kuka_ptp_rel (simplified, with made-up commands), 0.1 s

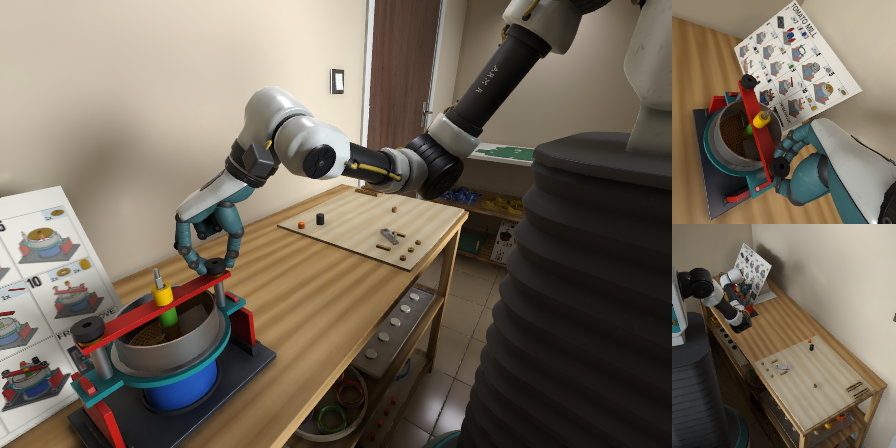R joints 7 27 104 5 -80 38, 465 -415 177, 0 1 -100, 84 -55 0, 19, tips 10 29 124, 25 63 125, 7 64 125, -10 43 56, -22 42 51. Torso joints 455. Base. Camera 593 5 425, -59 -69 -41, -76 65 2

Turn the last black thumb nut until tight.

PTP_REL {A1 1.13, A2 -1.81, A3 -1.20, A4 -3.76, A5 -1.85, A6 3.43}
GRIP(4.0)
SET_thumb({thumb_x 1.6, thumb_y 0.3, thumb_z 0.3})
